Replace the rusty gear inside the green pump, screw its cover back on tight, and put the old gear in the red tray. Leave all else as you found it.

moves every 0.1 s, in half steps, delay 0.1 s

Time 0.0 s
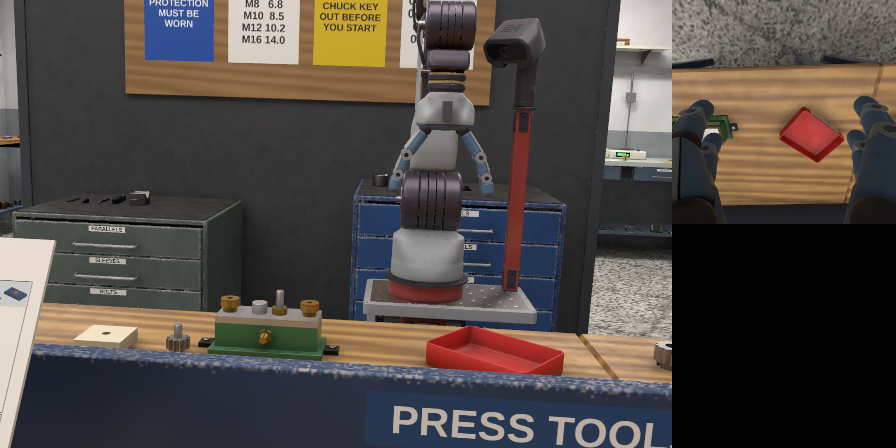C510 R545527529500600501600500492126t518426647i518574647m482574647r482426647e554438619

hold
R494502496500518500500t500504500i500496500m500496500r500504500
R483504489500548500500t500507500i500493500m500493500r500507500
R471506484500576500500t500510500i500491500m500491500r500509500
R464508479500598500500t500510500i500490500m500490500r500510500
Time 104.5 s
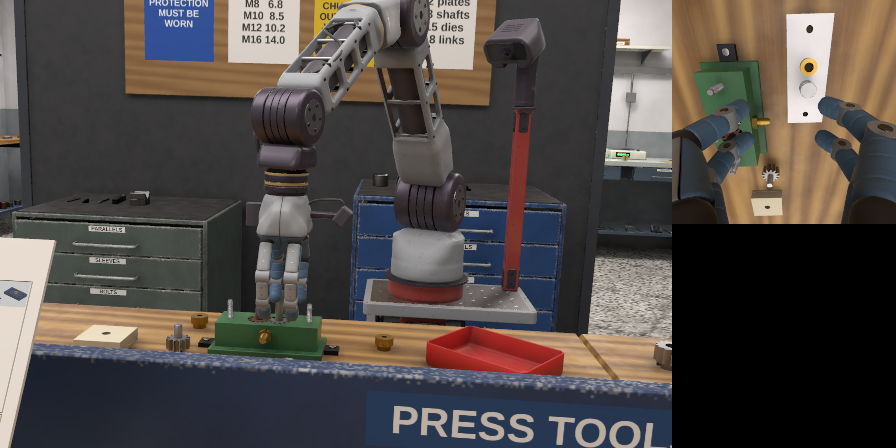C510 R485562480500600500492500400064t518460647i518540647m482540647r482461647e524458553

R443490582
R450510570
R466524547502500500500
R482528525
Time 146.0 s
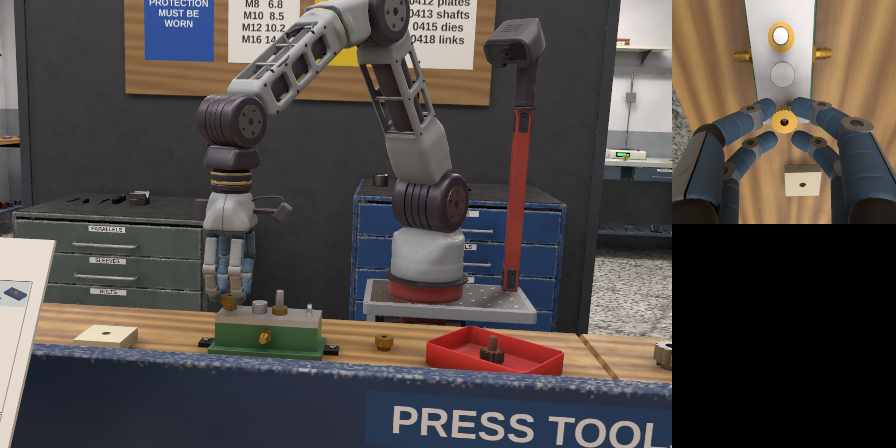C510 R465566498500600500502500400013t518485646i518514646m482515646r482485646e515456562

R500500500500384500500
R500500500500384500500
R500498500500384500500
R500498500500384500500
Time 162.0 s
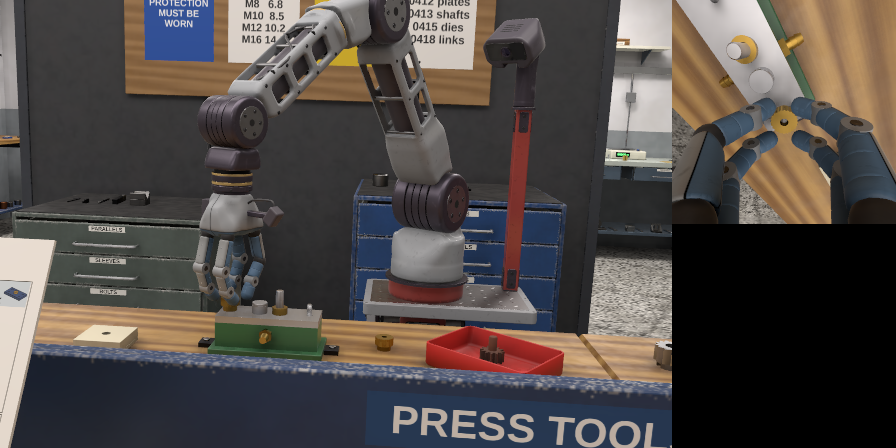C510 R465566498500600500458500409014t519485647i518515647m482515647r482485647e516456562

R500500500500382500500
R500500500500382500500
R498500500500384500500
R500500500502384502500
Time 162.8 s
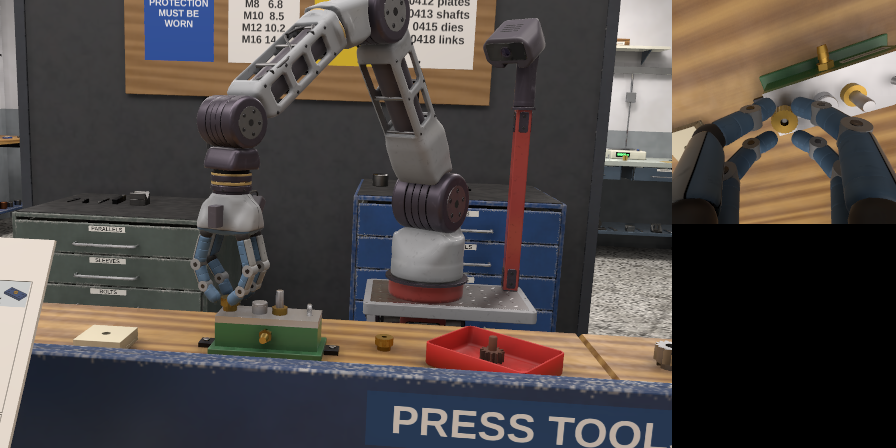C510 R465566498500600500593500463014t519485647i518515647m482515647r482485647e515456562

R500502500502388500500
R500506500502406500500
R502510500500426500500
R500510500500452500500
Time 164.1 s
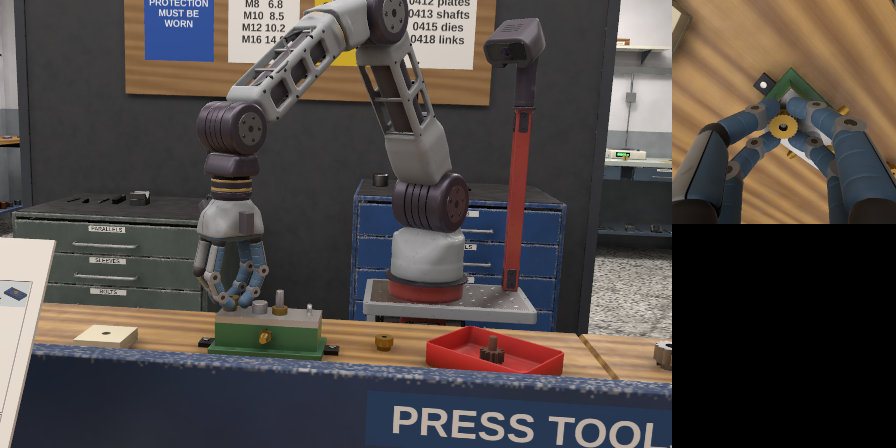C510 R465569499500600500578499562004t519490647i518510647m482511647r482489647e515456561

R500500500500510500500t500505500i500499499m500499499r500500499
R500500500500526500500t500502499i500495498m500495498r500507498
R500500500500546500500t500507496i500487494m500487494r500515494
R500500500500574500500t500510494i500482491m500483491r500519491
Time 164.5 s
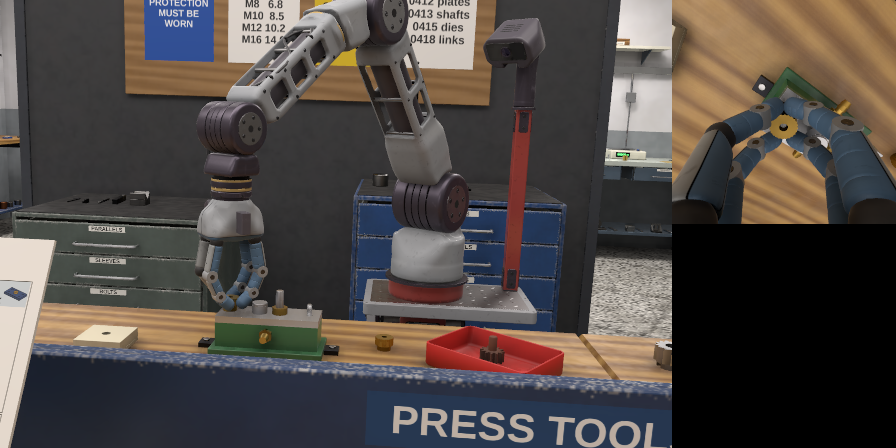C510 R465569499500600500584499554000t519493647i518508647m482509647r482490647e515456561

R500500500500598500500i500484492m500484492r500516492
R500500500500608500500t499510495i500484492m500484493r500516492
R500498500498610500500t499512495i500482491m500483492r500517492
R500498500498612500500t499513493i500480489m500480490r500519490
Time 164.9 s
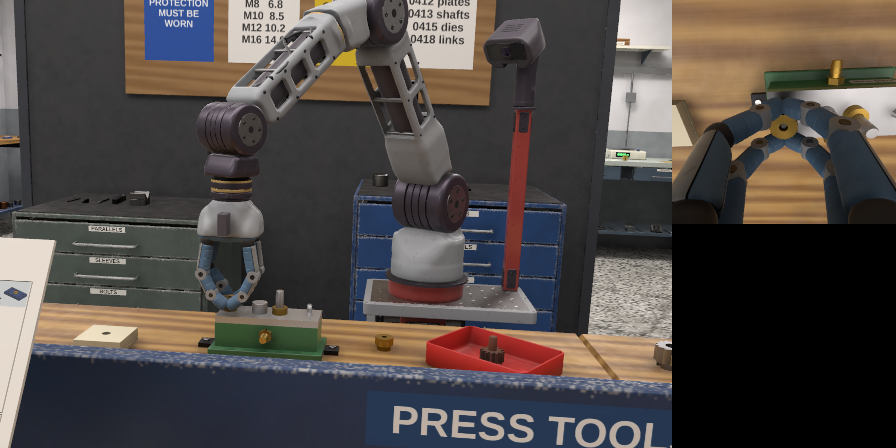C510 R465569498500600500598500481000t519494646i518505646m482506646r482494646e515457561

R500500500500612500500t500515492i500479488m500479488r500521488
R500500500500610500500
R500498500500610500500m500479489
R500498502500612500500t499514493
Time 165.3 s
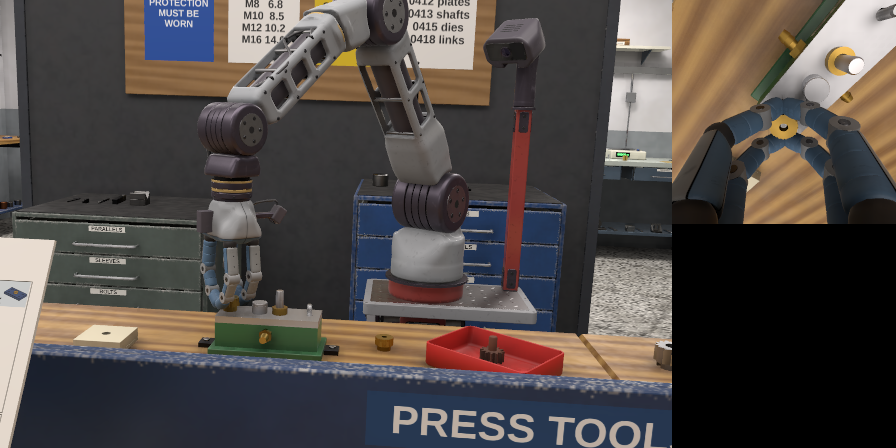C510 R465569498500600500552500415000t519494646i518505646m482506645r482495646e515456561

R500500502500612500500
R500500500498610500500
R500498500498610500500
R500498502500612500500
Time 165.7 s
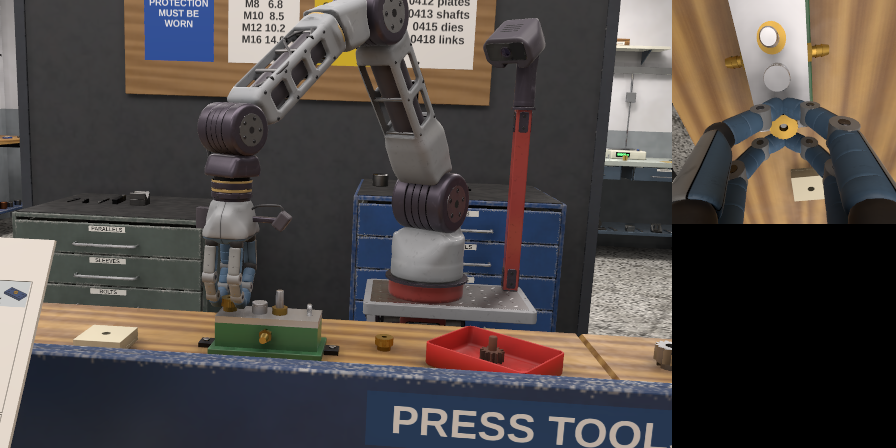C510 R465569498500600500472500404000t519494646i518505646m482506646r482495645e515456561

R500500500500612500500
R500500500498610500500
R500498500498610500500
R500498500500610498500
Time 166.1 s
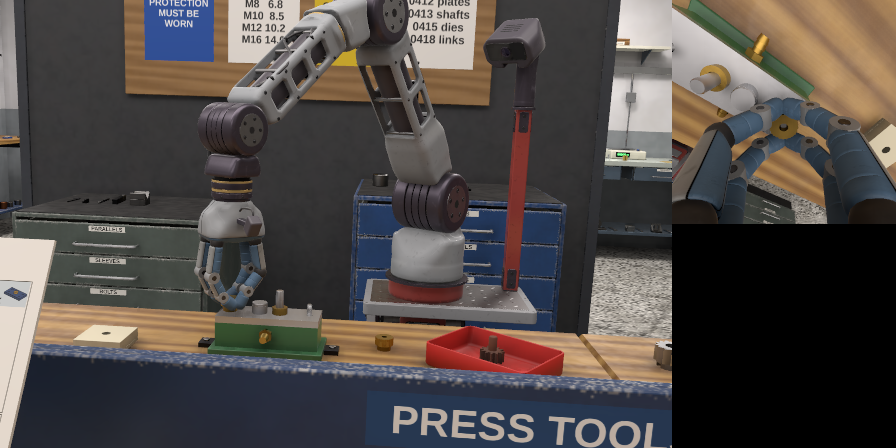C510 R465569498500600500410500456000t519494646i518505646m482506646r482495645e515456561

R500500500500610498500
R500500500500612500500
R500498500500612500500
R500498500500610500500
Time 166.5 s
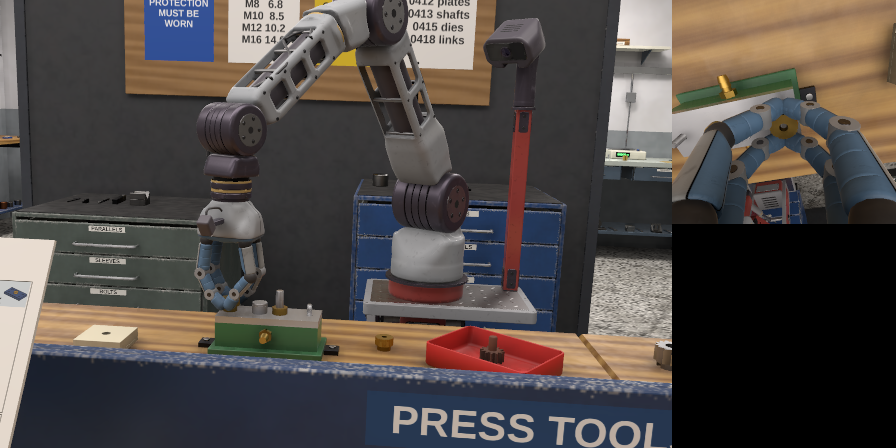C510 R465569498500600500407500536000t519494646i518504646m482506646r482495645e515457561

R500500500500610500500
R500500500500612502500
R500500500498612500500
R500498500498610500500
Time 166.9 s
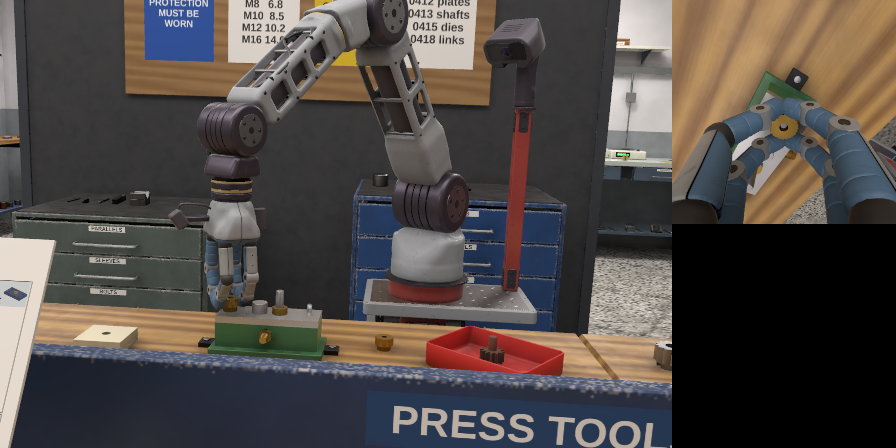C510 R465569498500600500454500589000t519494646i518504646m482506646r482495645e515457561

R500498500500608500500
R500500500500592500500
R500500500500570500500
R500498500500540500500
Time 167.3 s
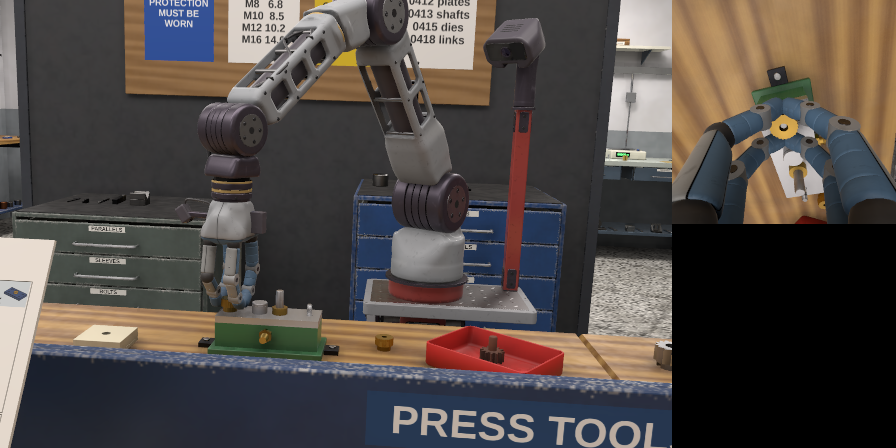C510 R465569498500600500535500594000t519494646i518504646m482506646r482495645e515456561

hold
hold
hold
R500498500500498500500t500512493i500482489m500482490r500518490
R500498500500496500500t500504497i500492495m500492495r500507495
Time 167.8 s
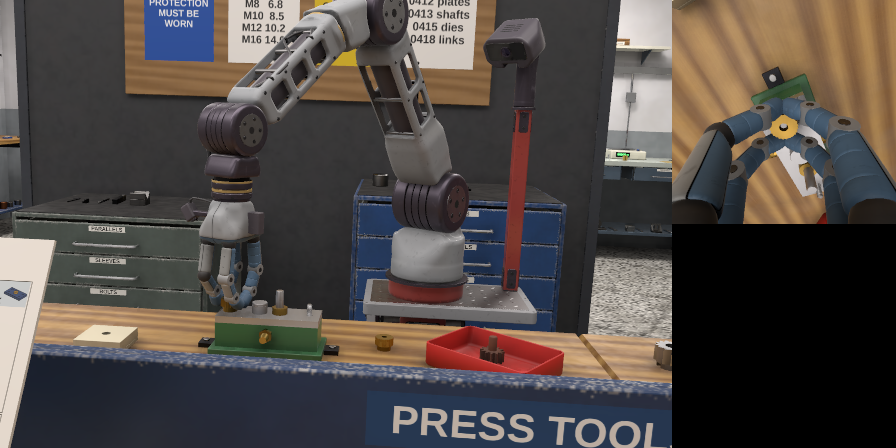C510 R465569498500600500545500589000t519494646i518504646m482506646r482495645e515456561

R500496500500492500500t499495500i500505500m500504500r500495500
R500494500500484500500t499492501i500510501m500509501r500491501
R500488500500466500500i500511501r500491501
R500488500500442500500t500495501i500509501m500507501r500492501
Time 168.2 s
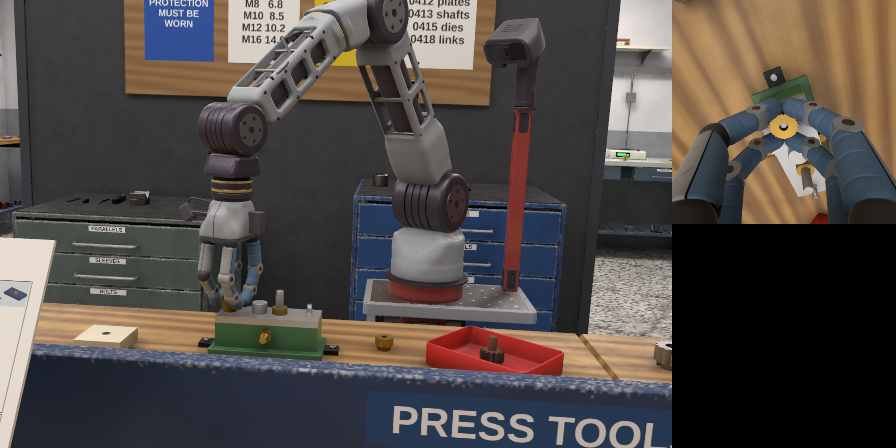C510 R465569498500600500539500592004t518489646i518509646m482510646r482490646e515456561

R500492500500416500500t500498501i500503501m500503501r500497501
R500496500500396500500m500501500r500500501
R500498500500386500500t500501500i500498500m500499500r500501500
R500500500500384500500
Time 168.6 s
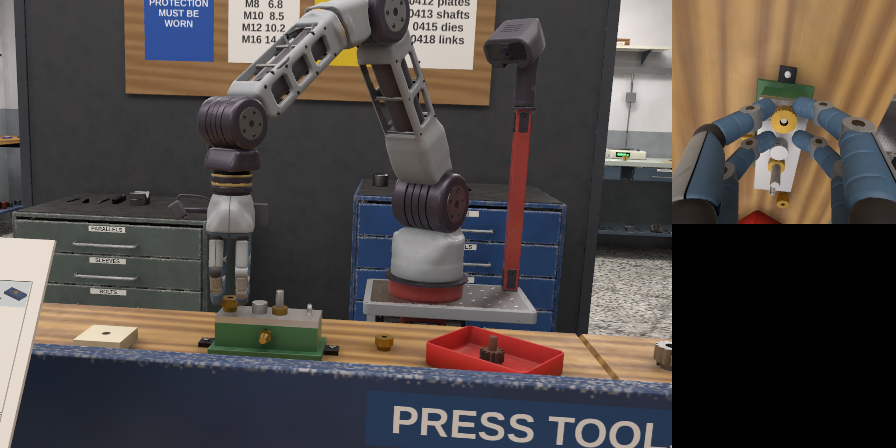C510 R465567498500600500481500598016t518485647i518516647m482516647r482484647e515456562

R500500500500384502500
R500500500500384502500
R500500500502384500500
R500502500502384500500
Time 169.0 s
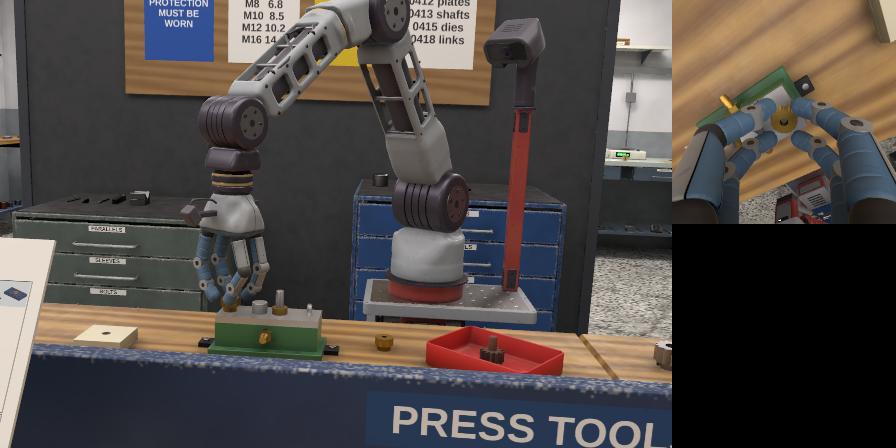C510 R465567498500600500419500558013t518486647i518515647m482515647r482485647e516456562

R500500500500384500500
R500500502500384500500
R500500500500384500500
R500500500500382500500
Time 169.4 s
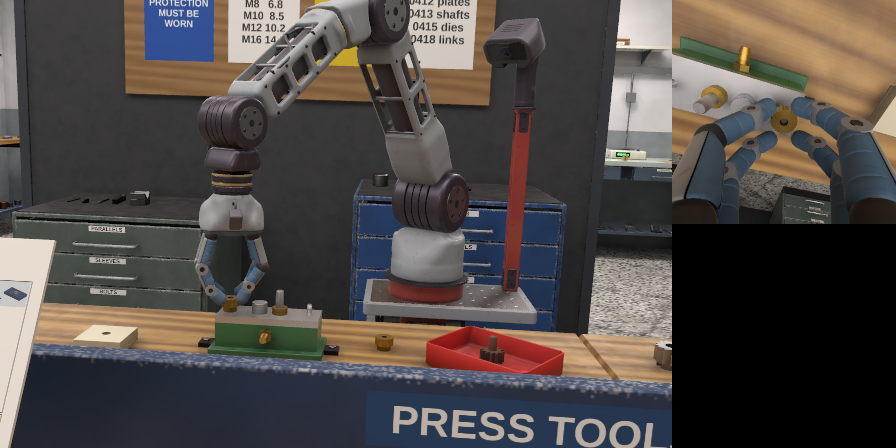C510 R465567498500600500406500466013t518486647i518515647m482515647r482485647e515456562

R500500500500382500500
R500500500502384500500
R500500500502384502500
R500500500500384500500
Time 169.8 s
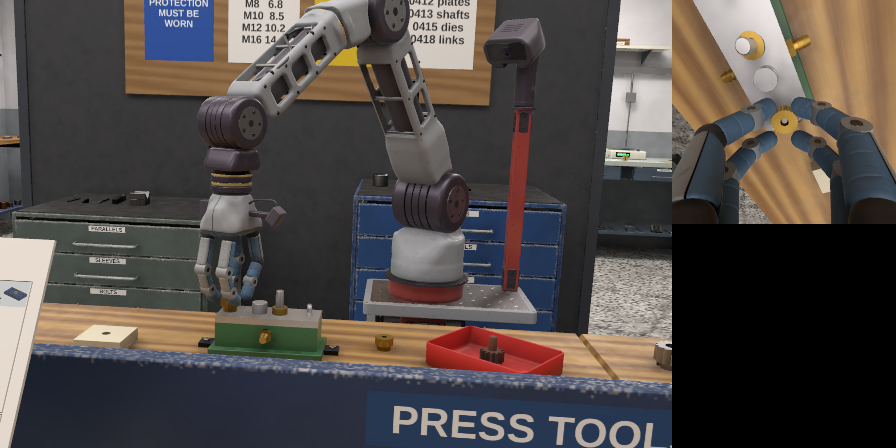C510 R465567498500600500466500406013t518486647i518515647m482515647r482485647e515456562

R500500500500384500500
R500502500500388500500
R500506500500406500500
R500510500500428500500
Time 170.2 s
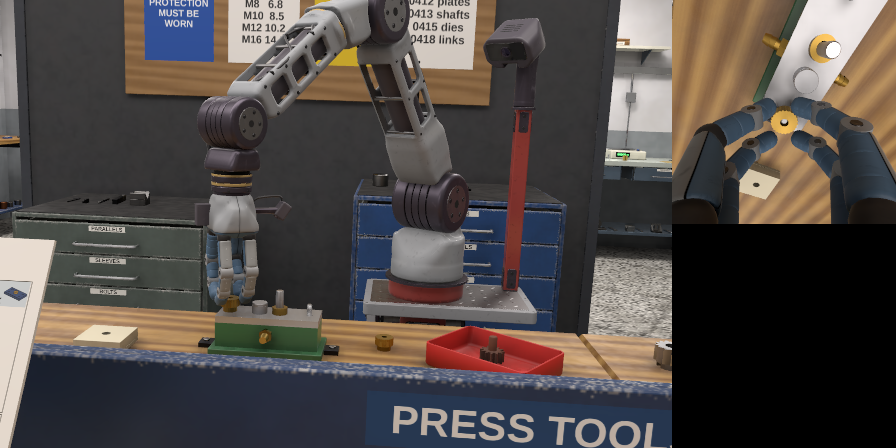C510 R465567498500600500549500413013t518486647i518515647m482515647r482485647e515456562

R500510500500452500500
R500508500500472500500
R500504500500488502500
hold
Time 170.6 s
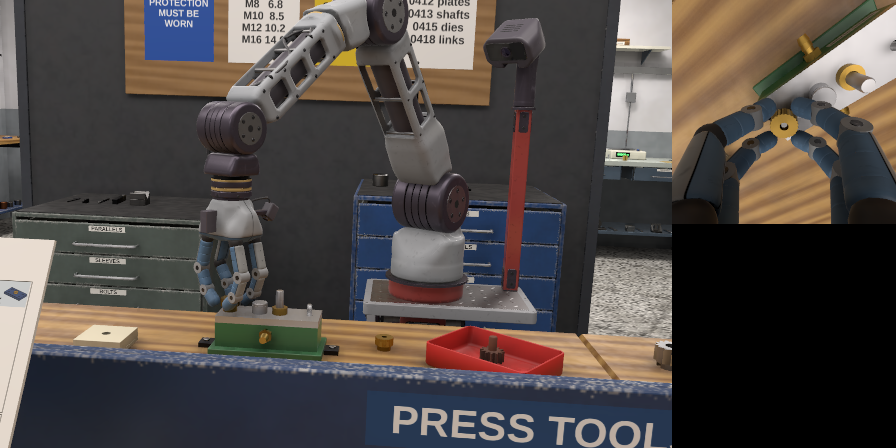C510 R465569498501600500579499439013t518486647i518515647m482515647r482485647e515456562

R500500500500500500500
hold
Rt500502500i500498500m500498500r500502500
Rt500506500i500495500m500495500r500505500
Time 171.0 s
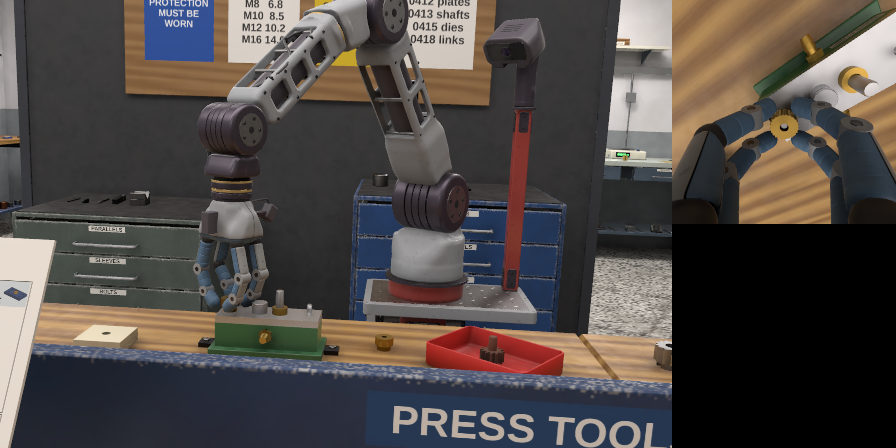C510 R465569498500600500580500440013t518486647i518515647m482515647r482485647e515456562

R500500500500502500500i500495500
Rt500506500i500494500m500495500r500505500
R500500500500502500500t500506500i500494500m500495500r500505500
R500500500500506500500i500499500m500494500r500503500
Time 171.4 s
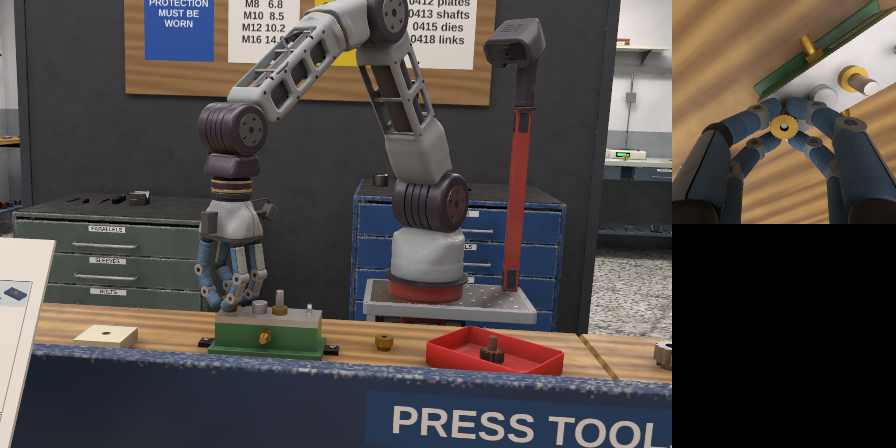C510 R465569498500600500579500439003t518491647i518510647m482511647r482489647e515456562

R500500500500512500500t500503498i500495498m500495498r500504498
R500502500500526500500t500509495i500486493m500487493r500513494
R500502500500546500500t500514492i500478488m500479488r500520489
R500500500500572500500t500511495i500483492m500484492r500515493
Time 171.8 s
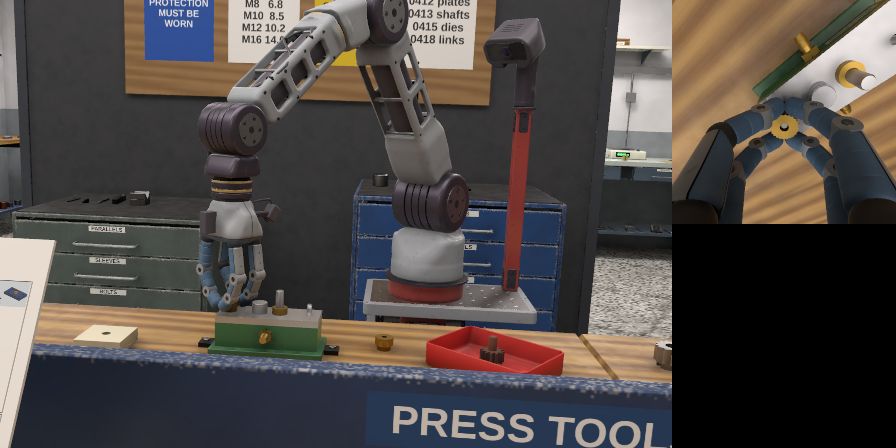C510 R465569498500600500572500431000t519494647i518507647m482508647r482492646e515456562

R500498500500594500500t500511495r500514493
R500498500500606500500
R500498500500608500500t499511494i500483491m500484492r500515492
R500498500498608500500t499513493i500480490m500482491r500518491
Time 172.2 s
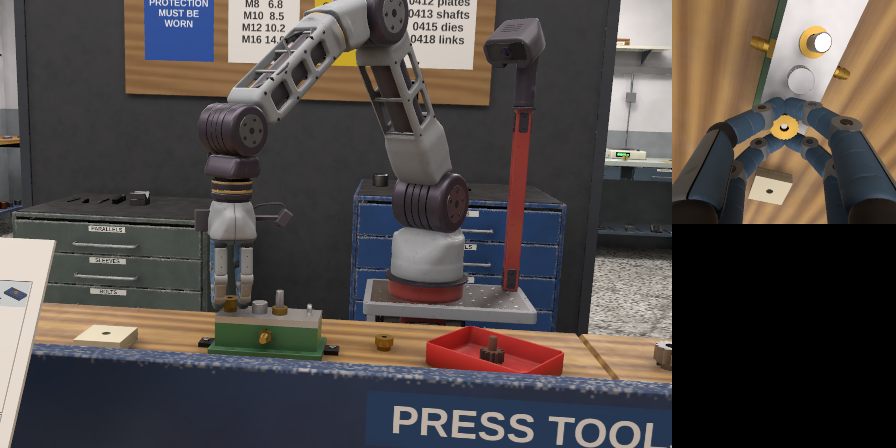C510 R465569498500600500526500403000t519495646i518507646m482506646r482494646e515456561

R500498500498606500500t499514492i500478488m500480489r500520489
R500498500498606500500t499515492i500477488m500479489r500521489
R500498500500604500500t499513494i500481490m500482491r500517491
R500498500500590500500t499511495i500483492m500485493r500515493
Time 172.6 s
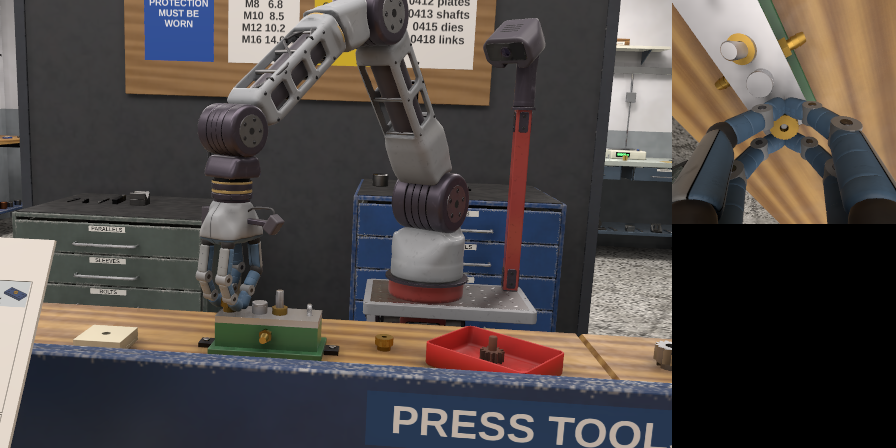C510 R465569498500600500441500420000t519496646i518506646m482506646r482494645e515456561

R500498500500570500500t499510495i500484492m500486493r500514493
R500498500500540500500m500485493
R500500500500514500500
hold
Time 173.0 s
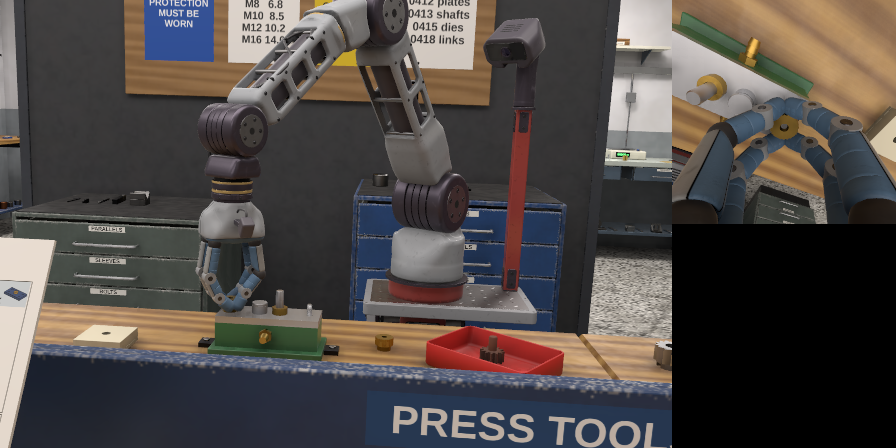C510 R465569498500600500409500458000t519495646i518507646m482506646r482494646e515456561

hold
R498500502r500514493
R498502502t499504497i500491495m500493496r500507496
R498502504t499491499i500506499m500507499r500493499
Rt499483501i500516501m500516501r500484501
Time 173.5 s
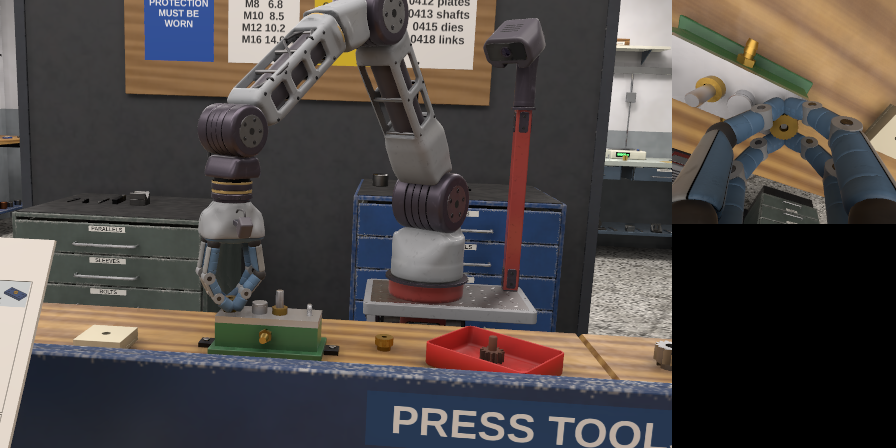C510 R465569498500600500408500460000t519495646i518507646m482506646r482493646e515457561

R498502506t500482501i500518501m500518501r500483501
R497502508t500487500i500515500m500513501
R495500510500492500500t500495500i500506500m500505500r500495500
R495500510500482500500i500501500
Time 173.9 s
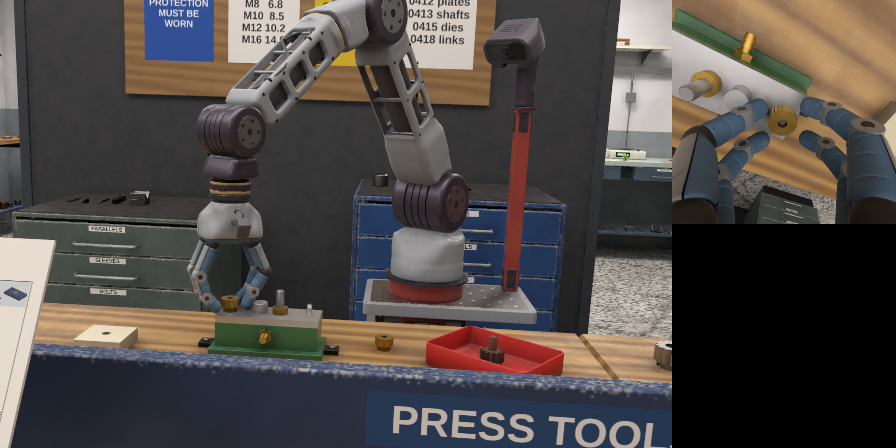C510 R464570500500600500408500460031t518477646i518525646m482524646r482476646e514456562

R493500507500462500500
R490500505500442500500t500501500
R486500499500418500500i500499500
R487500493500400500500
